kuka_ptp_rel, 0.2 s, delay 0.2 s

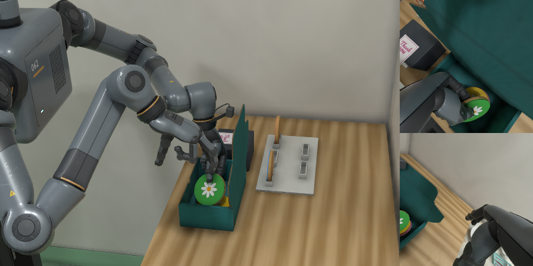R joints 23 37 -26 140 23 -108 51, 480 -147 1070, 0 0 -100, 100 0 0, 96, tips 17 -13 122, 29 106 123, 6 107 125, -13 40 67. L joints 31 50 -53 117 53 -78 138, 499 78 877, -6 -72 -69, -28 -65 71, 6, tips 16 -34 124, 24 -57 125, 6 -58 124, -14 -43 56. Torso joints 706. Base. Camera 727 -1244 1781, -16 85 -50, 99 16 -4

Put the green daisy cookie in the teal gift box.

L: GRIP(0.0)
